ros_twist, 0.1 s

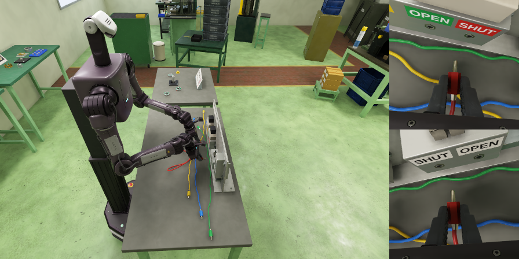R 522 -88 69, 43 11 -89, -8 -98 -16, 15. L 521 65 69, 44 -11 -89, 8 -98 16, 15. Base. Camera 428 -965 1060, 5 76 -65, 100 -5 2

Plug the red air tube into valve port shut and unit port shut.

right_twist: {linear: {x: 0.060, y: 0.031, z: 0.003}, angular: {x: 0.04, y: -0.01, z: 0.23}}
right_gripper: {position: 0.000}
left_twist: {linear: {x: 0.065, y: -0.030, z: -0.001}, angular: {x: -0.03, y: 0.00, z: -0.21}}
left_gripper: {position: 0.000}
cmd_vel: {linear: {x: 0.000, y: 0.000}, angular: {z: 0.00}}
